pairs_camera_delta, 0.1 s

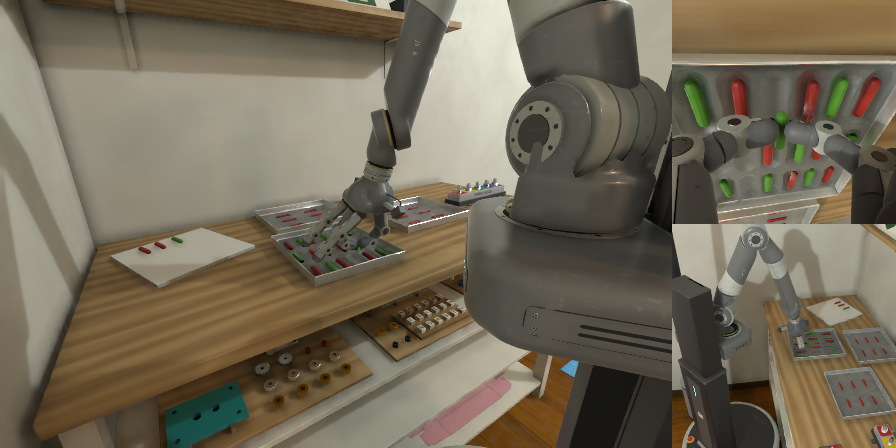R 46 55 736, -23 88 41, -85 2 -52, 4, tips 0 -17 158, 30 115 165, 0 11 160, -30 114 165. Base. Camera 332, -3 -95 -32

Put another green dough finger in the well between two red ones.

position x=+14 y=+13 z=+0 rotation rx=-0.8 ry=+0.7 rz=+0.0 grip=-4 thumb thumb_x=+0 thumb_y=+1 thumb_z=-1 index index_x=+0 index_y=+1 index_z=-1 middle middle_x=+0 middle_y=-3 middle_z=-1 ring ring_x=+0 ring_y=+0 ring_z=+0 | base forward=+0 left=+0 turn_left=+0.0
